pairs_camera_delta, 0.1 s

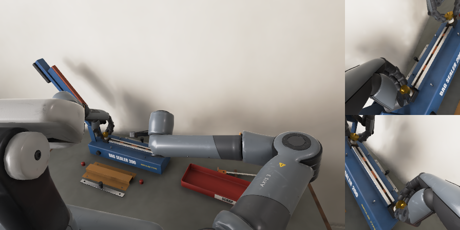R -54 125 835, 1 82 58, -6 -58 81, 17, tips 17 31 123, 25 64 124, 6 65 124, -13 40 60. L -290 77 915, -1 79 62, -72 42 -55, 17, tips 17 -31 123, 25 -66 125, 6 -63 125, -13 -40 61. Camera 673, -2 -84 -55

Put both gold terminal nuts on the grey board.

R: position x=+0 y=-3 z=-3 grip=-15 thumb thumb_x=+1 thumb_y=+13 thumb_z=-4 index index_x=-1 index_y=-7 index_z=-2 middle middle_x=+0 middle_y=-7 middle_z=-2 ring ring_x=+0 ring_y=+1 ring_z=-2 | L: position x=+0 y=-2 z=-2 grip=-15 thumb thumb_x=+0 thumb_y=-10 thumb_z=-3 index index_x=+0 index_y=+7 index_z=-2 middle middle_x=+0 middle_y=+7 middle_z=-3 ring ring_x=+0 ring_y=+0 ring_z=-3
